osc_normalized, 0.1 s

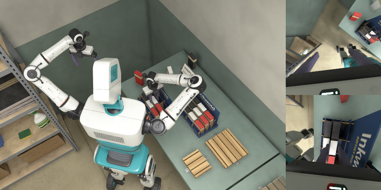R 368 -128 107, 0 0 -100, 69 -73 0, 37. L 347 269 412, 0 0 -100, 0 -100 0, 128. Base. Camera -558 -428 1716, 50 20 -84, 25 -96 -8

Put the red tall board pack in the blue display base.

[0.011, 0.009, 0.078, 0.002, 0.000, 0.008, 0.42, 0.000, 0.000, 0.000, 0.000, 0.000, 0.000, -1.00, 0.000, 0.000, 0.000]
